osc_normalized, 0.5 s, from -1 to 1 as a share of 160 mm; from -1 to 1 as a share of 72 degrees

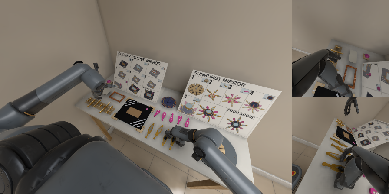R 380 22 6, -7 9 -99, 21 98 7, 19, tips 17 22 108, 26 71 109, 6 44 75, -13 40 67. L 375 509 164, 70 7 -71, 53 -72 45, 96, tips 17 13 122, 29 -106 123, 6 -107 125, -18 -107 121. Base. Camera 117 43 612, 57 36 -74, 54 -84 0

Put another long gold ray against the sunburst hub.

[0.001, 0.002, -0.019, 0.000, 0.000, 0.000, 0.75, 0.000, 0.030, 0.000, -0.008, -0.033, -0.002, 0.000, 0.000, 0.000, 0.000, 0.000, 0.000, 0.000, 0.000, 0.000, 0.000, 0.000, 0.000, -1.00, 0.000, 0.000, 0.000, 0.000, 0.000, 0.000, 0.000, 0.000, 0.000, 0.000, 0.000, 0.000, 0.000, 0.000, 0.000]
